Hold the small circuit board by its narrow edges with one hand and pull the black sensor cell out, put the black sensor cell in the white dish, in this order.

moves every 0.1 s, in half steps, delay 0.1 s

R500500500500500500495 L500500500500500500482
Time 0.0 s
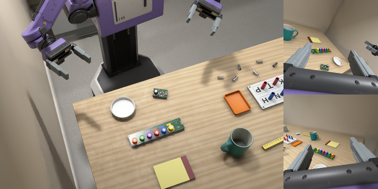C556 R444700419578507437439486422094e448654509 L553704469463507407412466533094e604717597

R506506485500504500500 L497506493500500498500
R511514461502510500487 L494514482503498497500
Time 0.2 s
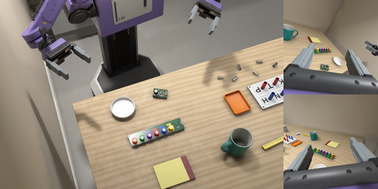C556 R444700419578507437439486422089e448654509 L553704469463507407412466533076e604717597

R522526431506518501500 L487528468504498493500
R532542405510528502491e522514468 L479542456507496489500
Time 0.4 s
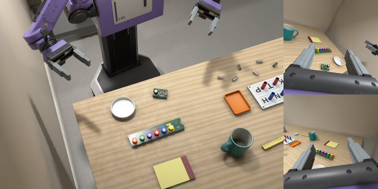C556 R445701416576507435436486424081e448655508 L553706468463508407411467532076e604716596

R545558393513532505500e519512471 L472550453507496487500
R555570394517536508492e516510475 L464554453507496485500
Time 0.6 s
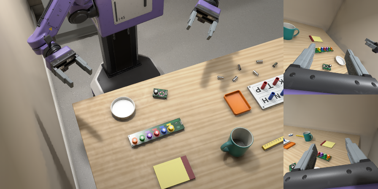C556 R448705408571509430431487428072e451656506 L551709464464511407410469531076e605713593

R563578406522536513500e520512482 L459554456507496485500
R569586421527534518492e523512489 L454556459507496485500
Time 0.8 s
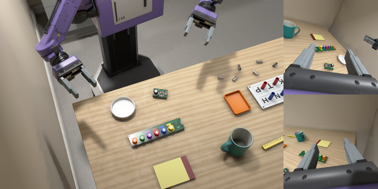C556 R452710400564514425425489434064e451657503 L548713461466514407409472529076e605709588

R577590442532530522500e523510497 L453556463507496487500
R583592461535526524474e518508502 L450556466507494487500
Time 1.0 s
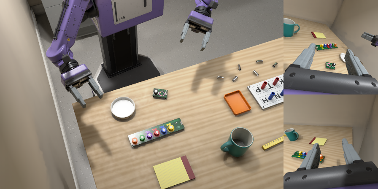C556 R458717393557522421420490440056e453658502 L545718457467518407407475528076e606707582

R586590485539522527500e508502508 L449556470507494487500
R589586506540516530500e494496509 L449556474507496485500
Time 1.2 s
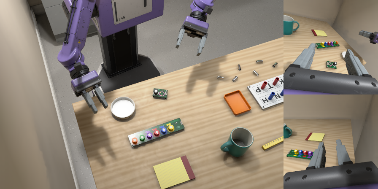C556 R463722391551530420418491444030e454658501 L542721455469520407406477527076e606706576

R590578527542510530500e466486505 L448558476507496485500
R588572545543506528500e425476487 L448558478507496485500
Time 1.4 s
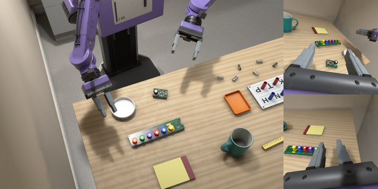C556 R471731391543546422415490447030e455658502 L537727452471524407405481525076e606705569

R578560553539502525500e357472451 L451554481507496487500
R563538549530498519500e306486417 L458544484507496489500
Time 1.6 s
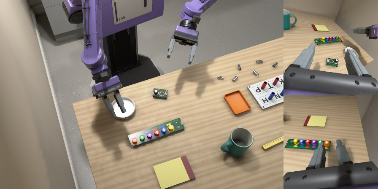C556 R479737394538558428415490448030e451657502 L533731450473527407404484523076e605704563

R550520542523496516500e306508405 L466536488506496491500
R541510538518496512500e351524417 L472532489506498493500
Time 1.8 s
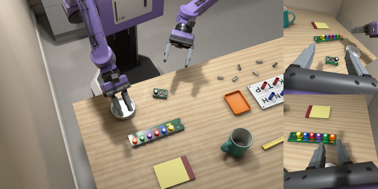C556 R483740397535565432416490447030e439654497 L531734449475528408403486522076e604704558

R542516549522494513500e404530433 L471534491506498493500
R554524570529490517500 L466544488507498489500
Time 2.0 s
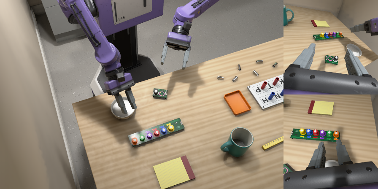C556 R487741401533570437417490445030e425656490 L527737448476531408403488521076e603703554

R564530590539486519500 L461556489507496487500
R566530605543484520500 L456564488507496485500
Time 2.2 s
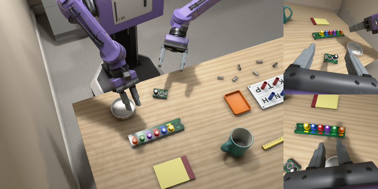C556 R490743405532574441418490443030e420658485 L526740448477532408403490520076e601702550

R561528610543482520500 L458568488507496485500
R555524609539480517500 L465566492507496487500
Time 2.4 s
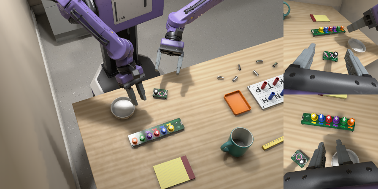C556 R496746414529583453422492438030e418660482 L521746446480536409402494519076e599702544

R546518597534482514500 L477560495507496489500
R535514580528484511500 L484548498504496491500
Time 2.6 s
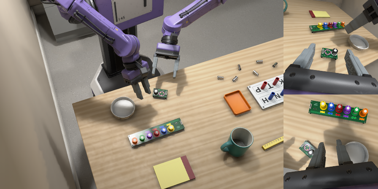C556 R500747423527589463426495433030e418662479 L519751446483538409402497518076e596702539

R524510557521488507500 L492536500
R513506534
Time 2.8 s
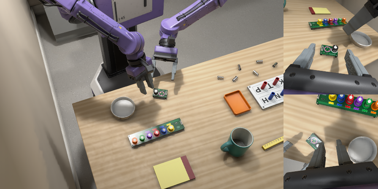C556 R503748429526592471429498430030e419663477 L517755445484540410401499517076e594703535

hold
hold
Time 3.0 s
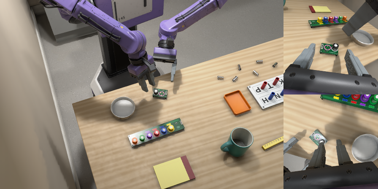C556 R504749431525593475430500429030e420664476 L517757445485540410401500516076e593704534

hold
L498500500
hold
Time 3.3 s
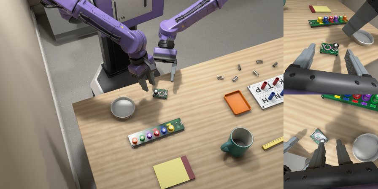C556 R504749432525594475430500428030e419664476 L517757445485540410401500516076e593704533

R504502501 L499506494
R515508506 L497518485
R527516508e534498502 L496530472
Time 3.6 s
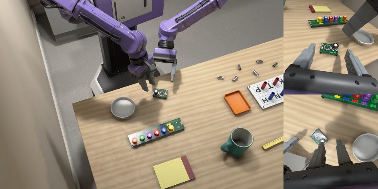C556 R504749432526594476430500428030e420664475 L517757445485540410401500516076e593704533

R535524510e543498500 L496540464502500500500
R535530510e546500496 L497538460
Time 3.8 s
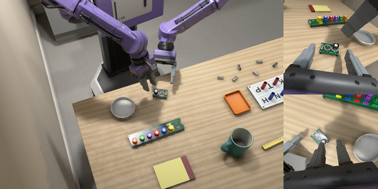C556 R506750433526594476430500428030e421664475 L517759444485540410401500516076e593705532

R531534509e541504493 L495532466
R524536510e535508492 L496522474
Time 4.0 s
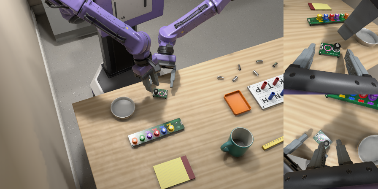C556 R509752433525594476430500428030e425664475 L517762440485541410401500516076e591707529

R517534506e527508492
R509526504e518506494 L499506494
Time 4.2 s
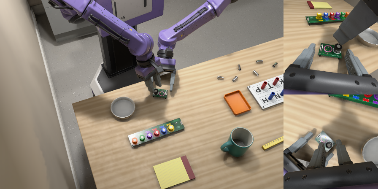C556 R511755434525594476430500428030e428664475 L516764438485541410401500516076e590709527

R503516503e509504496
hold
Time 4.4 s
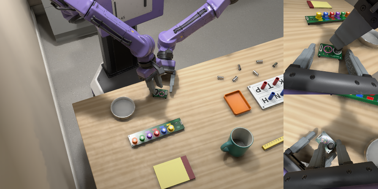C556 R512757434525594476430500428030e430665474 L516765437485541410401500516076e590709527

hold
L500500500500500500474
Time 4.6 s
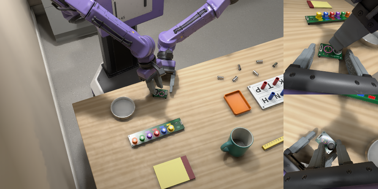C556 R512758435525594476430500428030e430665474 L516765437485541410401500516076e590709527

hold
hold
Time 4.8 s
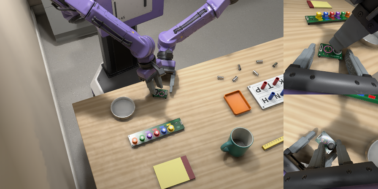C556 R512758435525594476430500428030e430665474 L516765437485541410401500516068e590709527

hold
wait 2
R502516500
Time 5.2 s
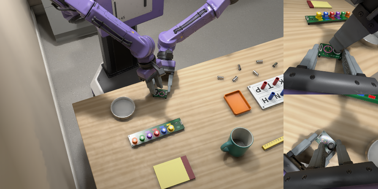C556 R512758435526594476430500428030e430665474 L516765437485541410401500516059e590709527

R502530500
R502536500
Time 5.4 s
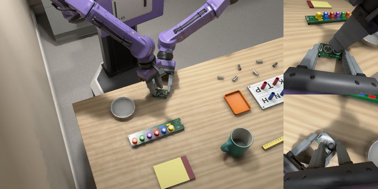C556 R512759435526594475430500428030e430665474 L516765437485541410401500516059e590709527

R502530500
hold
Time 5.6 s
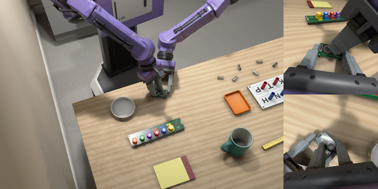C556 R512762435525594476430500428030e432666473 L516765437485541410401500516059e590709527

hold
hold
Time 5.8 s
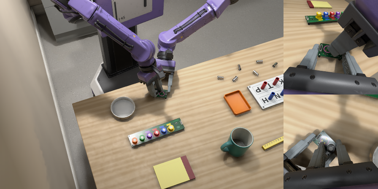C556 R513763435525594476430500428030e433666473 L516765437485541410401500516059e590709527

R500502500500502500481
hold
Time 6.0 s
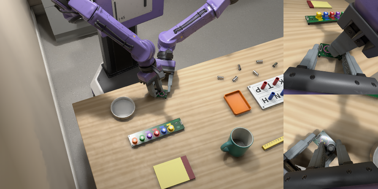C556 R513764435525594476430500428030e433666472 L516765437485541410401500516059e590709527

hold
hold
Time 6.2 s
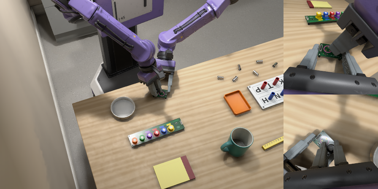C556 R513764435525594475430500429019e433666473 L516765437485541410401500516059e590709527

hold
R500500500500500500492
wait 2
R500498500 L500500500
R500494500 L500502500
R500488500
R500482500
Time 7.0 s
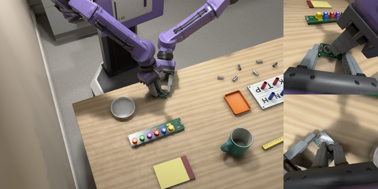C556 R513764435525594475430500429019e433666473 L516765437485541410401500516059e590709527

R500472500
R500462500 L500504500
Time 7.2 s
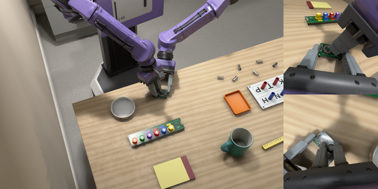C556 R513763435525594476430500429019e433666473 L516765437485540410401500516059e590709527

R500460500
R500466500
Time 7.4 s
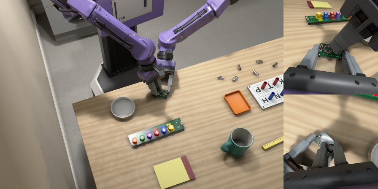C556 R513761434525594475430500429019e431666473 L516765437485540410401500516059e590709527

R500476500
hold
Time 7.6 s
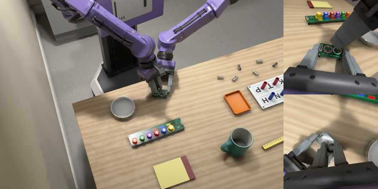C556 R513757435525593475430500429019e430665474 L516765437485541410401500516059e590709527

hold
hold
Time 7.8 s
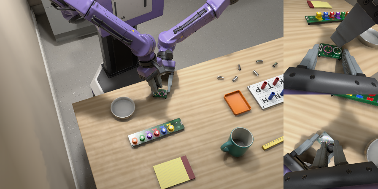C556 R513756435525594475430500429019e429665474 L516765437485541410401500516059e590709527

hold
R473496486500504500500
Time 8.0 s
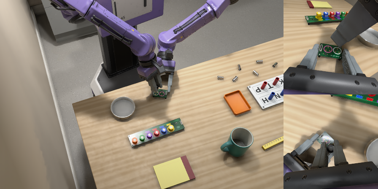C556 R513755435525594475430500429019e429665474 L516765437485541410401500516059e590709527

R443494471500510500500
R408492454500518500500e440492511
